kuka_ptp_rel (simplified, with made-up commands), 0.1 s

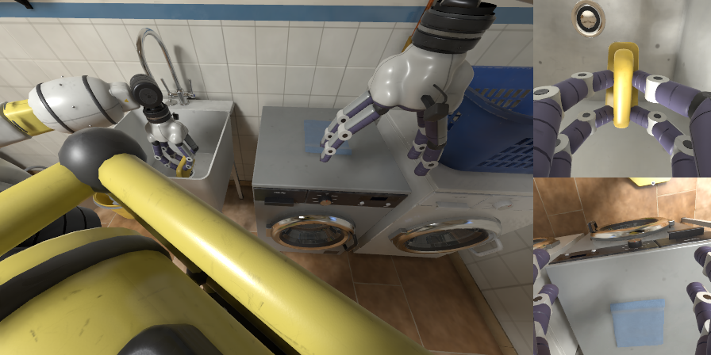R joints 110 16 -84 98 -70 98 153, 571 0 1069, 0 0 -100, -37 93 0, 202, tips 29 -117 235, 29 116 235, -29 116 235, -29 -116 235. L joints 109 101 -112 124 -94 91 -36, 406 704 777, -2 0 -100, 50 -87 -1, 19, tips 29 23 233, 29 -21 233, -29 -22 233, -29 22 233. Torso joints 536. Camera 135 42 1395, 52 34 -78, 55 -84 0

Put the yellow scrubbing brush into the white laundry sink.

R: PTP_REL {A1 -0.01, A2 -0.09, A3 -0.02, A4 -0.18, A5 0.01, A6 0.04, A7 -0.09}
L: PTP_REL {A1 -1.95, A2 -0.66, A3 -1.39, A4 -0.67, A5 -1.31, A6 -3.06, A7 0.18}
L: GRIP(4.3)
